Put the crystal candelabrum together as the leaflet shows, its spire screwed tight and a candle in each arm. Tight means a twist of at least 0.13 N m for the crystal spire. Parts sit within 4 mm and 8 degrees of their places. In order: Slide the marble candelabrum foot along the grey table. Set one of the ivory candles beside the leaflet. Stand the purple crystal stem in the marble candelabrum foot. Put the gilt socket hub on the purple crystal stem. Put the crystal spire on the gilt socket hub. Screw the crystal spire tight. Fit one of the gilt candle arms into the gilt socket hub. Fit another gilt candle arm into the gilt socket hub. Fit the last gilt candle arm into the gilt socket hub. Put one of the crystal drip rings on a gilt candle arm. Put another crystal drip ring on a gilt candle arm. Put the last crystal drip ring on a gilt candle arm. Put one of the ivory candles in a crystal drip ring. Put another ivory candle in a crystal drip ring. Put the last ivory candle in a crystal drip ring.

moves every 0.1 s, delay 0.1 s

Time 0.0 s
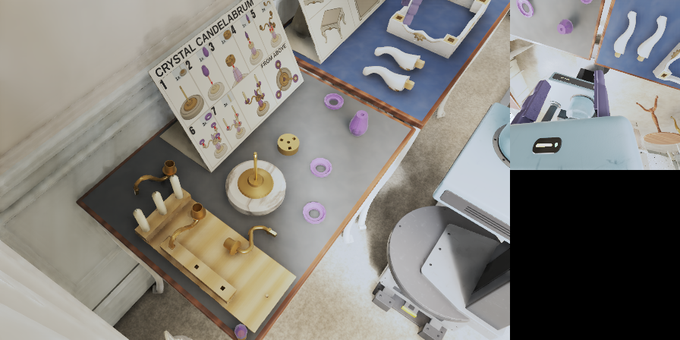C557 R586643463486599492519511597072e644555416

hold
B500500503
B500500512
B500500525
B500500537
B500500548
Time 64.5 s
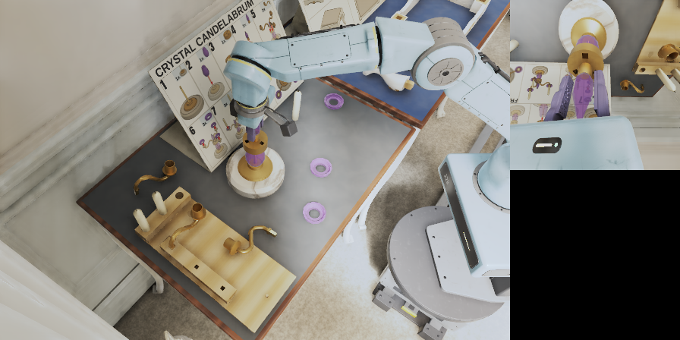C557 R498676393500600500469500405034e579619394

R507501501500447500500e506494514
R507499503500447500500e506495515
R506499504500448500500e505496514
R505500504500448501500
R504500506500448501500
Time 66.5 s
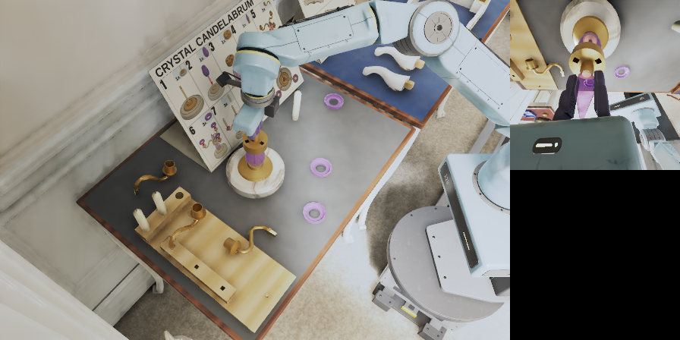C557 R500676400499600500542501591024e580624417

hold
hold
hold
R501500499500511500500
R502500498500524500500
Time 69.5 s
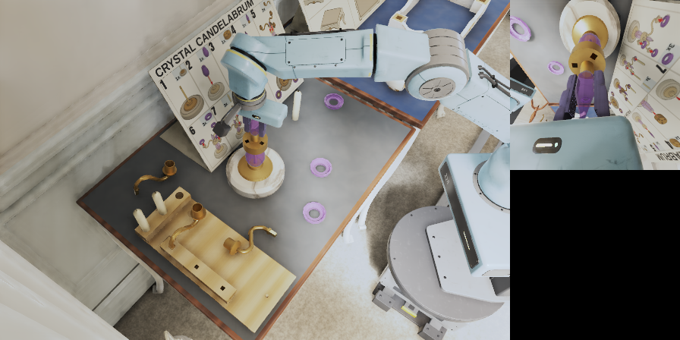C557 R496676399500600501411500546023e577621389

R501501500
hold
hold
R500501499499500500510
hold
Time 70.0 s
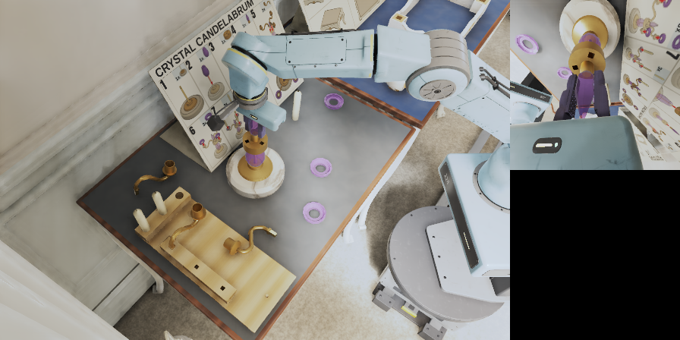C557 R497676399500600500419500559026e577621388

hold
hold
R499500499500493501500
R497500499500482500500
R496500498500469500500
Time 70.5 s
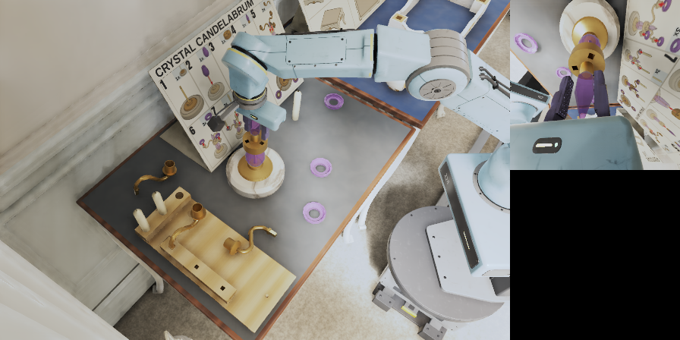C557 R496676398500600500413500549034e577621388

R497501496500456500500
R499500493500449500500
R500500492500446500500
R502500493500446500500
R504499494500446501500
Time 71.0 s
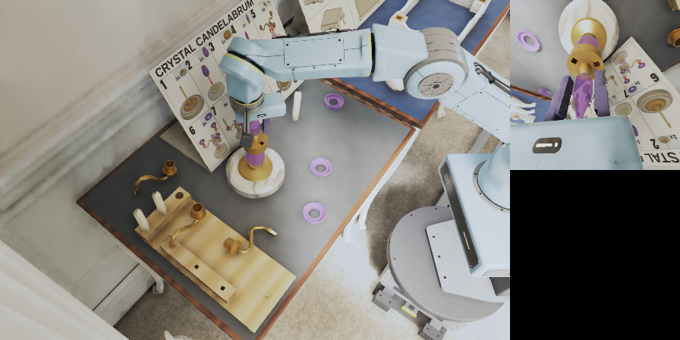C557 R495677395500600500409500459034e577622391

R505500494500447501500
R505500496500447500500
R506500497501446500500
R507500498501446500500
R508499499500446500500
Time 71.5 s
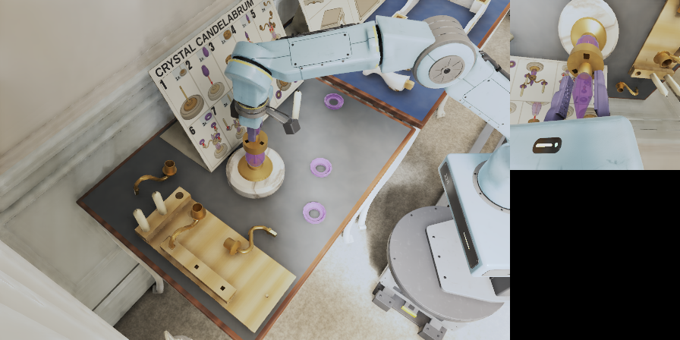C557 R498677393499600500477500403034e579619394

R507500501500446500500
R507500503500447501500e506495515
R506500503500447501500e505496516
R505500505500447500500
R504500505500447500500
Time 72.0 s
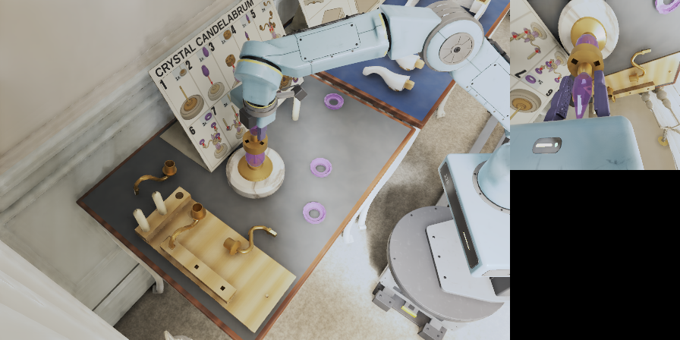C557 R502677394499600500571500429034e583616401

R503500506500449500500
R502500507500449500500
R500500507500450500500
R499500507500450500500
R498500506500451500500e498508517
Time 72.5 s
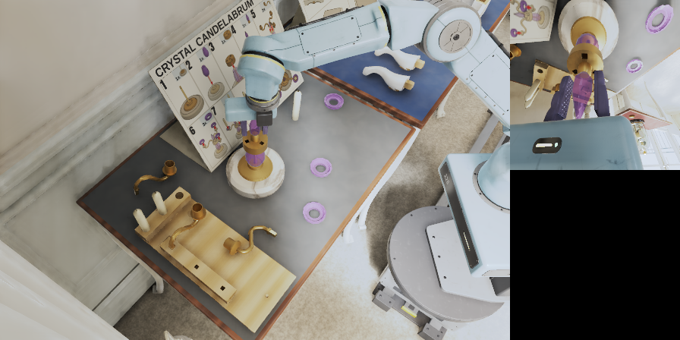C557 R503677398500600500596500528034e583616408

R497500505500450500500e495515525
R495501506500451500500e493520526
R495500503500460501500e494517518
R496500500500470500500e495511507
R497499499500484500500
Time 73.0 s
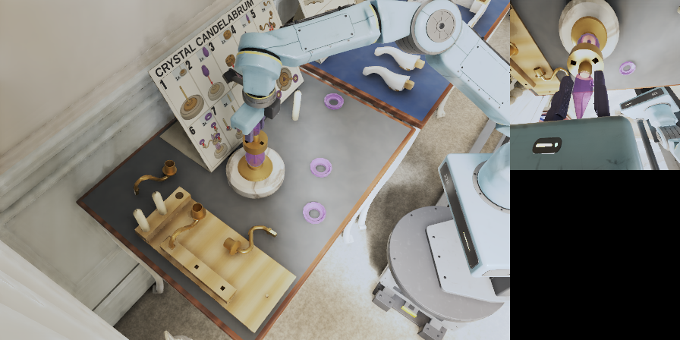C557 R501676400500600500547500588034e581624418

R498500498500496500466
R500500499500500500500
R500500499
hold
hold
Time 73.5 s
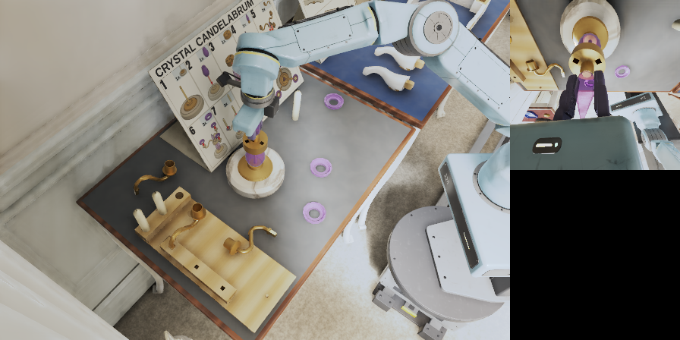C557 R500676400499600500543500590024e580625417

hold
hold
hold
R501500499500511500500
R502500498500524500500
R503501497499537500500e505489489
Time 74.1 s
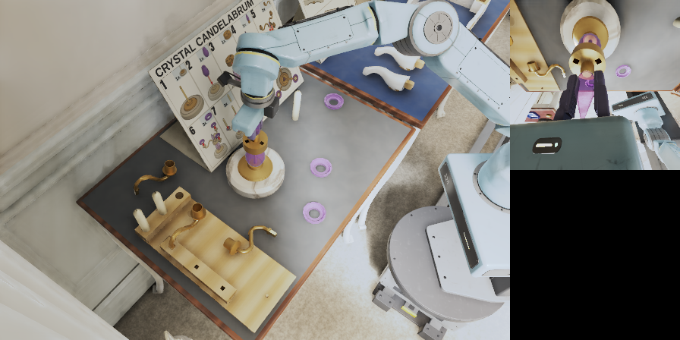C557 R501676400499600500554500584023e581624417

R504501496499547500500e507481478
R503501495500551500500e506483475
R502501495500550500500e504489481
R501501495500550500500
R500501495499551500500
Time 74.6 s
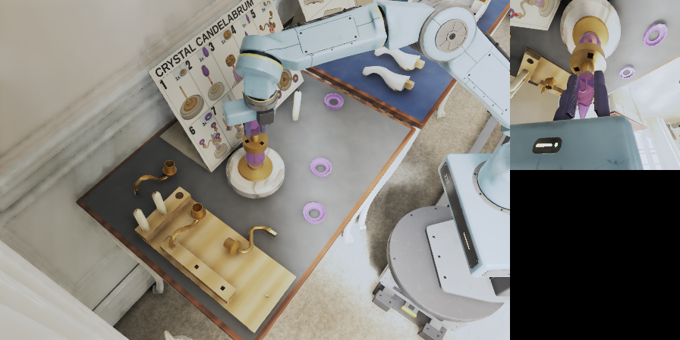C557 R502676397499600500599501511024e583617406

R500501495499551500500
R499501495499550500500
R498501496499552500500
R497501496499553500500
R496501497499553499500
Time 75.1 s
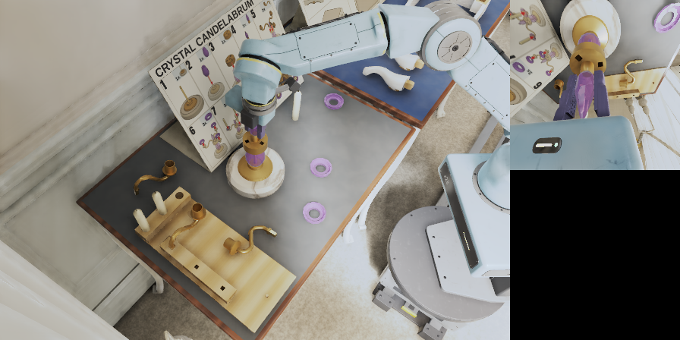C557 R501676395499600500565501424024e582616400

R496501498499553499500
R496501499499553500500
R496501500499554500500
R496501501499553500500
R496501502499553500500
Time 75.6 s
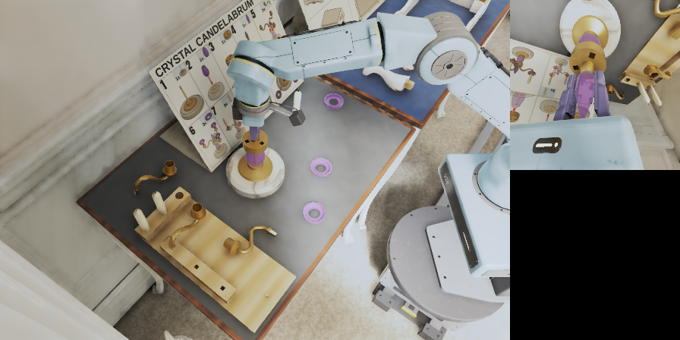C557 R498676394499600500471500404023e579619394

R497501503499554500500e496505497
R497501504499553500500
R498501504499553500500
R499501505499553500500
R500501504499549500500
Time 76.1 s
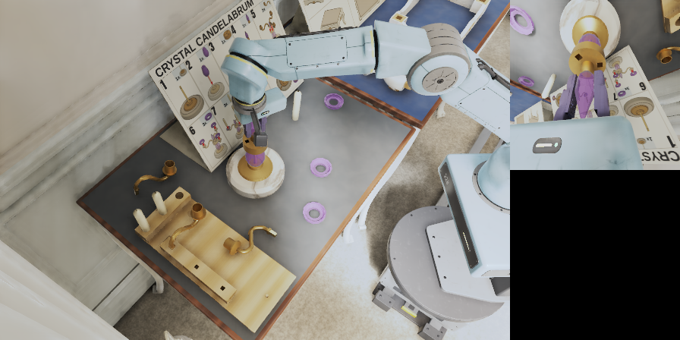C557 R496676396500600501403500474023e577621391

R501501504499543500500
R501501503499537501500
R501501503499532501500
R501501502499527500500
R501501502499523500500
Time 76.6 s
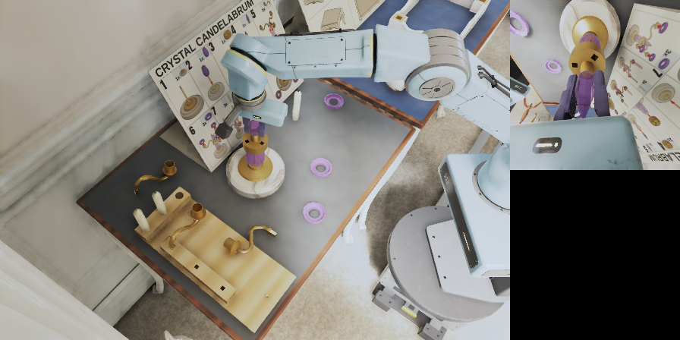C557 R496676398500600500408500539024e577621389

R501501502500516500500
R501501501
hold
hold
R501501500500502500514
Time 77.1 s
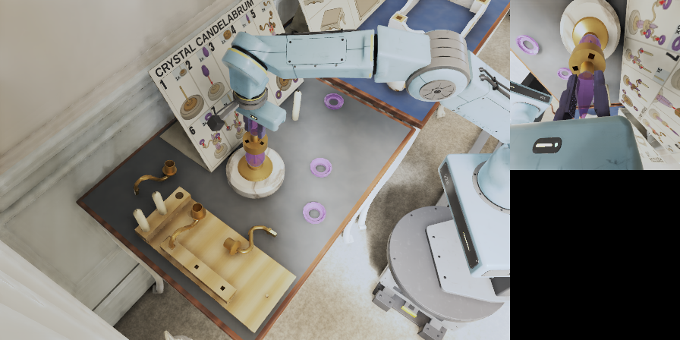C557 R496676399499600500419500558023e578621388

hold
hold
hold
R500500500
R499500500
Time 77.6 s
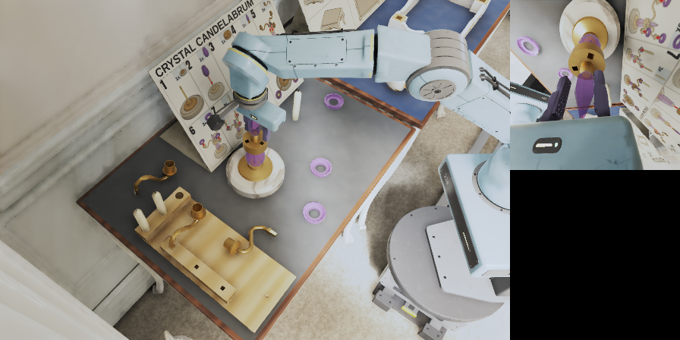C557 R496677399499600500420500560038e578621388

R498500501
hold
hold
R500500500
hold
R500497500
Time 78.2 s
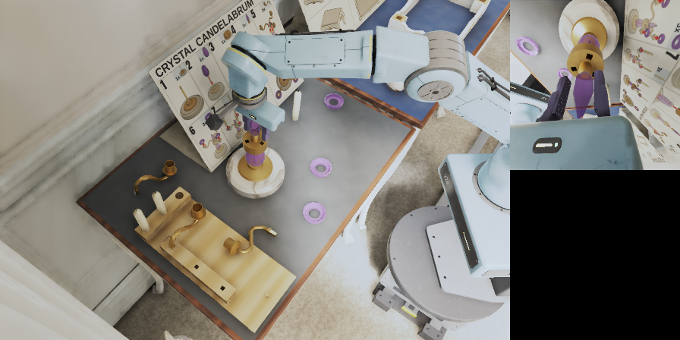C557 R496677399499600500420500560038e577622388

R500488500
R500478500
R500473500
R499475500500497500500
R497483500500489503500
